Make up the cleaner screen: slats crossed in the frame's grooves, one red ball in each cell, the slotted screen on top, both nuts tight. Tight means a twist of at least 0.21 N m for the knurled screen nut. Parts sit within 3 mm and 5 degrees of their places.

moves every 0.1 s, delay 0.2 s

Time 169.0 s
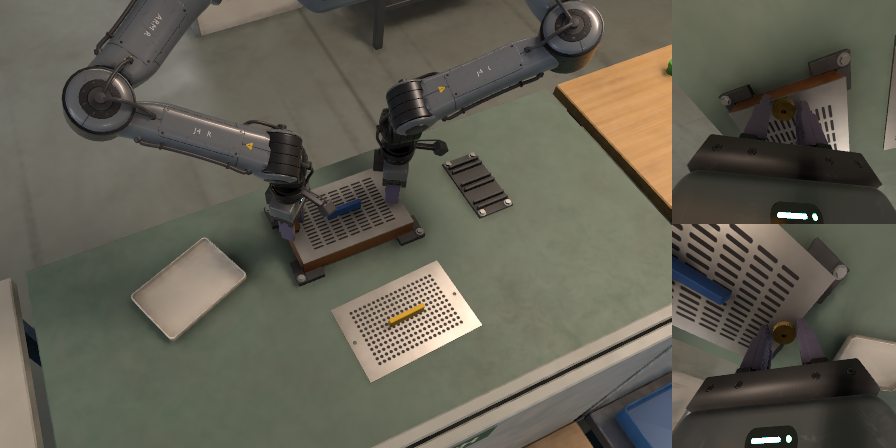C557 R473758416499600500483500401037e409653403 L527758439500600500509500400037e594661447

R500500500500447499500 L500500500500447500500e499499499
R500500500500446500500 L500500501500447500500e500503501
R501500499499446500500 L500500500500446500500
R500500500500450500500e502495497 L500500500501450500500
R500500500500470500500 L500500501501469500500
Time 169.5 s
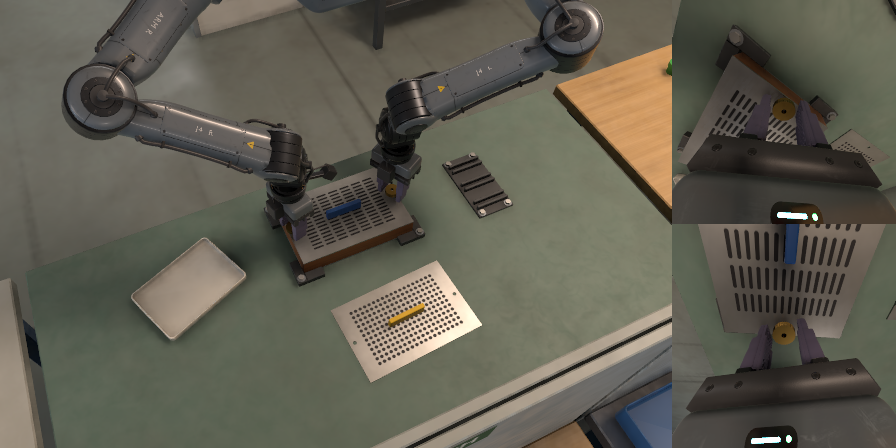C557 R473758416500600500576500435037e410651402 L527758438500600500590500456037e595663447

R500500499500490500500
R500500500
R500500500500500500483 L500500500500500500483
hold
R500500500
hold
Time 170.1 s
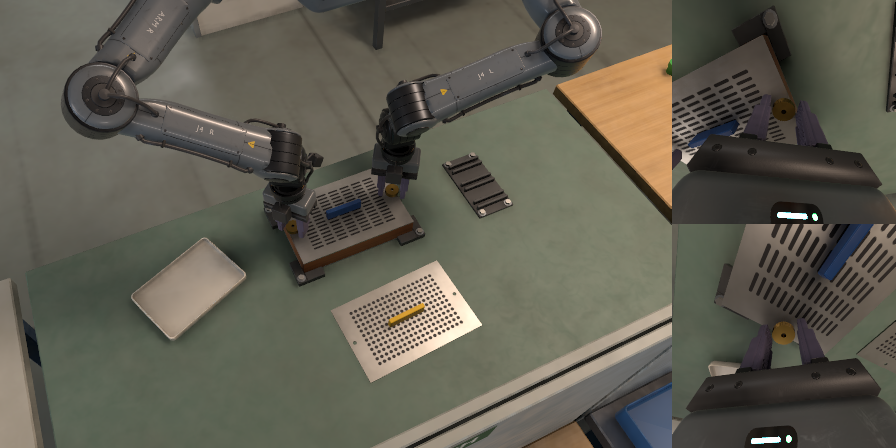C557 R473758416500600500591500458037e411650402 L527758439500600500599500483037e595665449

hold
hold
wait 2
R500500500500523500500 L500500500500523500500e498491495
R500500500500546500500 L500500500499546500500
R500500500500553500500e498503502 L500500500500553500500
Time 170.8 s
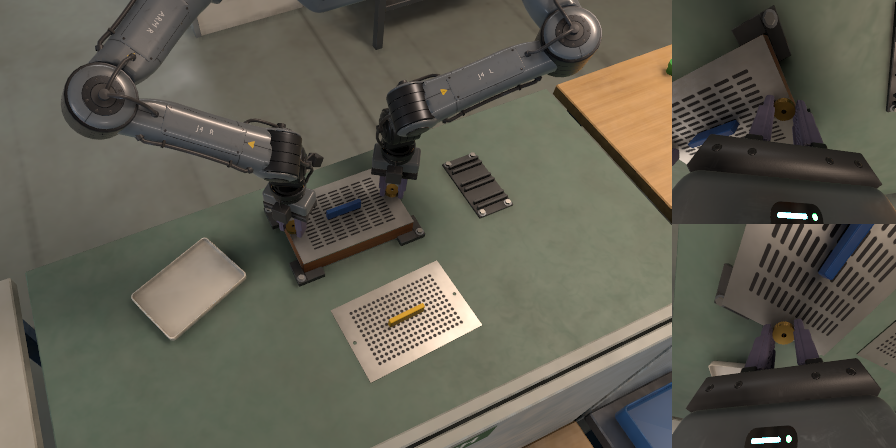C557 R473758416500600500584500445029e410651402 L527758439500600500595500469029e595663448

R500500500500553500500 L500500500500554500500
R500500500500553500500 L500500500500554500500e494483492
R500500500500553500500 L500500500500553500500
R500500500500554500500 L500500500500554500500e492483492
R500500500501554500500 L500500500500554500500
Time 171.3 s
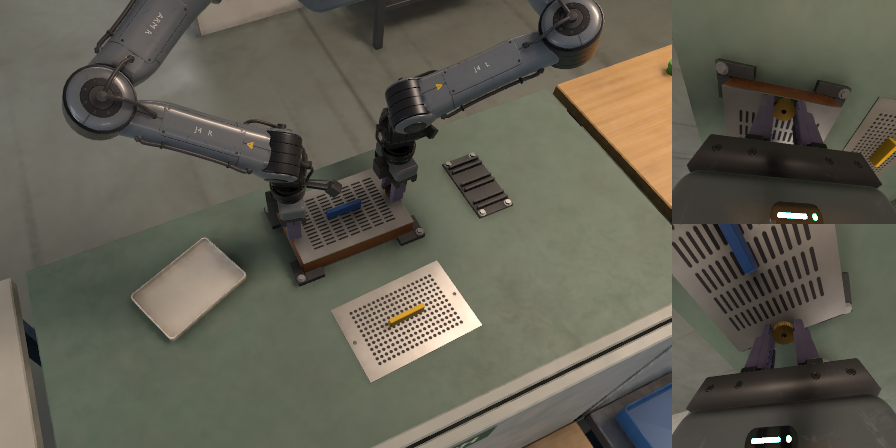C557 R473758416500600500498500400029e409653403 L527758439500600500523500403029e592655444

R500500500501554500500e499502501 L500500500500554500500e491481493
R500500500500553500500 L500500500500553500500
R500500500500553500500 L500500500500553500500e488481493
R500500500500554500500 L500500500500554500500
R500500500500554500500 L500500500500554500500e496493498
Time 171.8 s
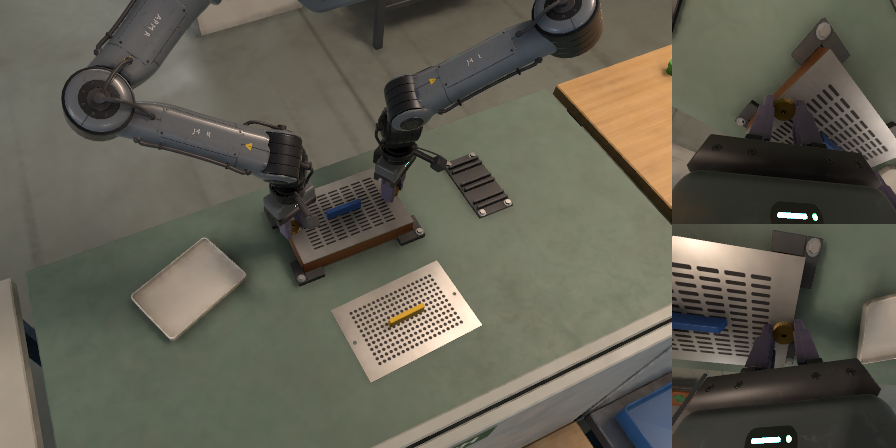C557 R473758416500600500413500451029e408655405 L527758439500600500428500430029e586645440

R500500500501554500500 L500500500500554500500e500500500
R500500500501553500500 L500500500500554500500e498497499
R500500500500553501500 L500500500500553500500e501500500
R500500500500554501500 L500500500500554501500e504505502
R500500500500553500500 L500500500500554501500e500499500
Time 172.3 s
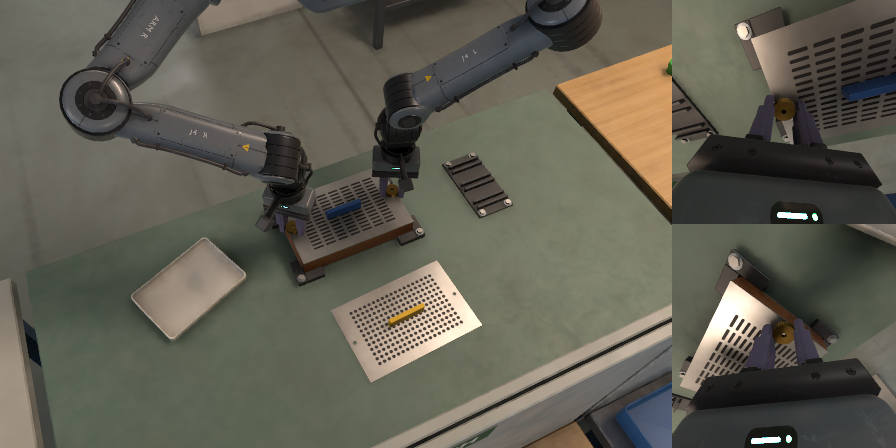C557 R473758416500600501413500549029e406657407 L527758438500600500404500526029e585642439

R500500500501553500500 L500500500500554500500e501500500
R500500500501554500500 L500500500500553500500e501499500
R500500500500554501500 L500500500500553500500e500499500
R500500500501553501500 L500500500500554500500e500500500
R500500500501553500500 L500500500500554500500e498497499
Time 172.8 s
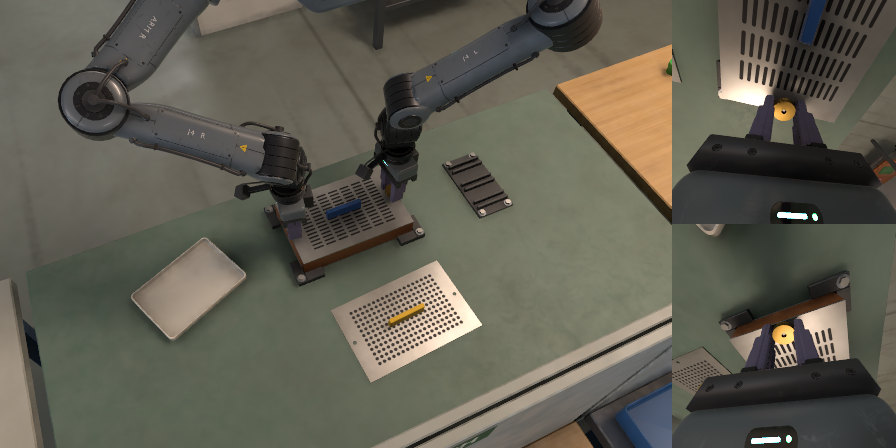C557 R473758416501600500498500600029e405659408 L527758439500600500473500596029e585642439

R500500500500554500500 L501500500500554500500e501499500
R500500500500554500500 L500500500500554500500e503503501
R500500500500553500500 L500500500500553500500e500500500
R500500500500553500500 L500500500500553500500
R500500500500550500510 L500500500500550500510
